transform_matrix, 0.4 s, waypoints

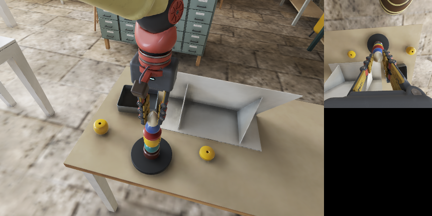R 560 -457 227, -1 0 -100, 25 97 0, 29. Camera 255 -461 604, 67 -4 -74, 1 -100 6
matrix: -0.969 0.247 -0.006 0.560 0.247 0.969 -0.003 -0.457 0.005 -0.004 -1.000 0.227; gripper: 0.029

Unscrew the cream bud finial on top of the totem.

matrix: -0.791 -0.611 -0.001 0.563 -0.611 0.791 0.000 -0.456 0.001 0.000 -1.000 0.230; gripper: 0.020
